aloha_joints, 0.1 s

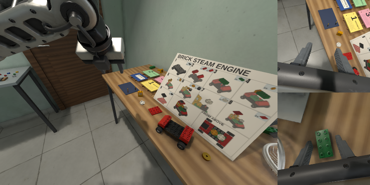R joints 79 77 -87 54 -52 83 -93, 436 -534 772, 24 52 -82, 90 -43 -1, 56. L joints 111 40 -76 120 -103 104 83, 443 144 1007, 64 9 -77, 14 -99 0, 56. Torso joints 242. Base. Camera 128 10 1133, 82 9 -57, 11 -99 0
[1.930, 0.701, -1.321, 2.098, -1.795, 1.808, 1.453, 0.51, 1.374, 1.353, -1.510, 0.941, -0.912, 1.452, -1.621, 0.51, 0.242, 0.000, 0.000, 0.000]

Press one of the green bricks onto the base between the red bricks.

[1.930, 0.701, -1.321, 2.098, -1.795, 1.808, 1.453, 0.51, 1.374, 1.352, -1.510, 0.941, -0.912, 1.452, -1.621, 0.18, 0.242, 0.000, 0.000, 0.000]
